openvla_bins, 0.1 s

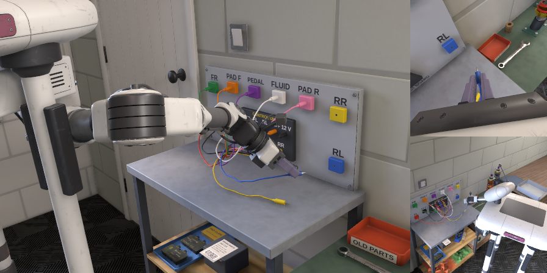R 227 89 1069, 75 59 30, 11 34 -94, 11. Camera 572, -7 -94 -34

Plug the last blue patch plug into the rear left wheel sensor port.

135 128 131 127 114 123 0
